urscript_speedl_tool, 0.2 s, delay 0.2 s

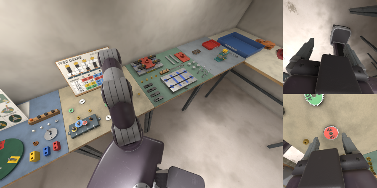R -172 762 513, -1 100 -1, -14 1 99, 71. L -482 589 -218, 0 100 0, 30 0 95, 94. Base. Head -72 54. Camera 826, 0 81 58, 100 0 0

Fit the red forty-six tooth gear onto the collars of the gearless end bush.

speedl(in_tool([0.001, -0.002, -0.001, 0.00, 0.00, 0.00]), a=5) # right
rq_move(62) # right
speedl(in_tool([0.002, 0.000, 0.001, 0.00, 0.00, 0.00]), a=5) # left
rq_move(0) # left
set_base([0.000, 0.000, 0.00])
set_head([0.00, 0.00])
